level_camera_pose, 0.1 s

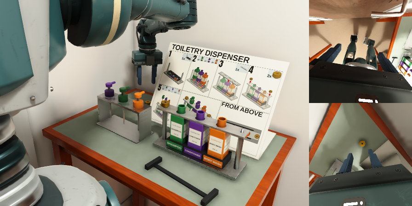R -27 390 1049, -2 100 0, 95 2 31, 46. L -479 121 523, 0 100 0, 79 0 61, 110. Base. Camera 1257, 0 42 91, 100 -1 0
R493597512498600500595502531046 L380530381500600500579500561110 B500500500

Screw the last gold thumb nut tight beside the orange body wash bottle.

R495607513498600500590501543046
